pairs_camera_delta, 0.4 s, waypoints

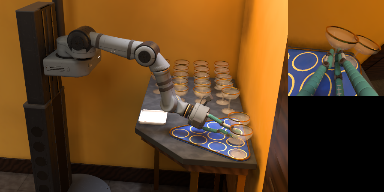R 378 152 1519, 89 41 -21, 4 -53 -84, 15. Base. Camera 801, 1 -91 -40

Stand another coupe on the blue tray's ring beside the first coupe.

position x=+0 y=+9 z=+4 grip=+10 | base forward=+0 left=+0 turn_left=+0.0
